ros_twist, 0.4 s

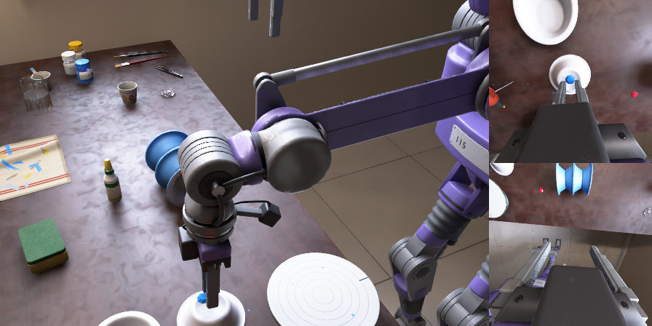R 481 -255 340, 0 0 -100, 0 -100 0, 80. L 719 73 65, 3 -1 -100, -14 -99 0, 18. Camera 848 476 630, -33 -73 -60, -91 41 1

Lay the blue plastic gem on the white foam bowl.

right_twist: {linear: {x: 0.000, y: 0.000, z: 0.000}, angular: {x: 0.00, y: 0.00, z: 0.00}}
right_gripper: {position: 0.080}
left_twist: {linear: {x: 0.000, y: 0.001, z: -0.023}, angular: {x: 0.00, y: 0.00, z: 0.00}}
left_gripper: {position: 0.016}
